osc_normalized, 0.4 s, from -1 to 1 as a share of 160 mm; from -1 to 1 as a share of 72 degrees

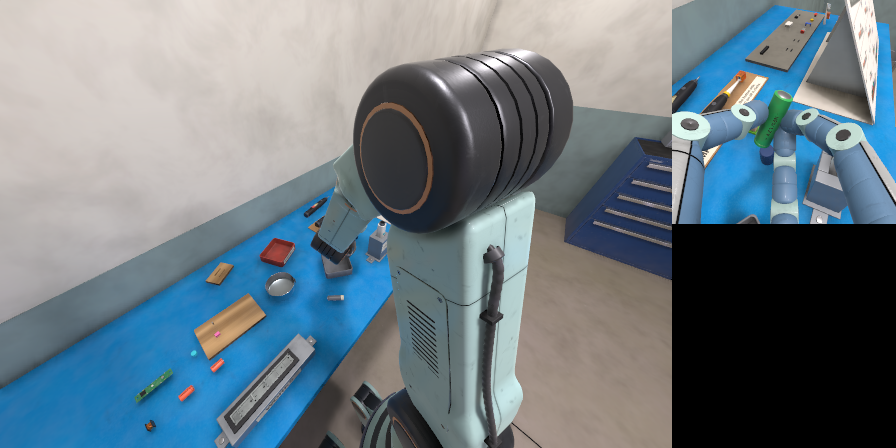R 362 -324 196, 37 -88 -30, -87 -21 -45, 7, tips 0 -22 146, 4 3 147, -7 5 147. Base. Camera 34 147 610, 52 -57 -64, -74 -67 0

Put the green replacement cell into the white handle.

[-0.394, -0.206, 0.067, -0.231, 0.198, -0.191, 0.95, 0.000, 0.000, 0.000, 0.000, 0.000, 0.000, 0.000, 0.000, 0.000, 0.000, 0.000, 0.000]
